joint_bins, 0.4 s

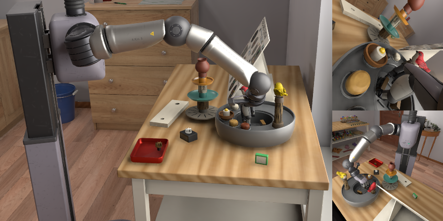R joints 103 7 -18 53 -122 70 53, 572 -199 33, 0 0 -100, 10 100 0, 18, tips 13 18 104, 13 62 105, 5 37 58, -8 34 52. Torso joints 758. Base. Camera 111 -1516 672, 13 91 -39, 99 -16 -5

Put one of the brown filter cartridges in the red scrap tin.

132 127 127 131 128 129 128 11 128 128 128 128 128 128 128 128 127 128 128 126 128 128 128 128
